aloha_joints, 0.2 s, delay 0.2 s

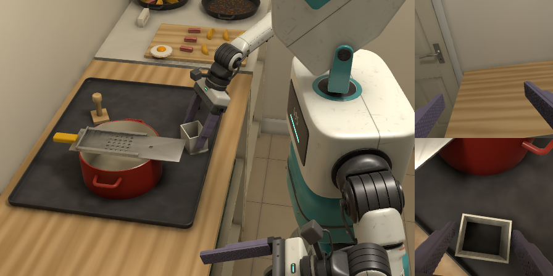R joints 76 98 -88 139 -109 57 25, 364 -330 48, 39 15 -91, 35 -94 0, 90. L joints -10 41 72 144 -95 88 2, 369 408 308, 93 -15 -33, -16 -99 -2, 128. Torso joints 367. Base. Camera 392 948 1054, -4 -78 -62, -100 6 0
[-0.170, 0.723, 1.255, 2.510, -1.663, 1.536, 0.037, 1.00, 1.318, 1.703, -1.544, 2.422, -1.901, 0.999, 0.440, 0.70, 0.367, 0.000, 0.000, 0.000]

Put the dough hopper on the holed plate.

[-0.170, 0.722, 1.255, 2.510, -1.663, 1.536, 0.037, 1.00, 1.303, 1.689, -1.558, 2.414, -1.933, 0.982, 0.457, 0.70, 0.367, 0.000, 0.000, 0.000]
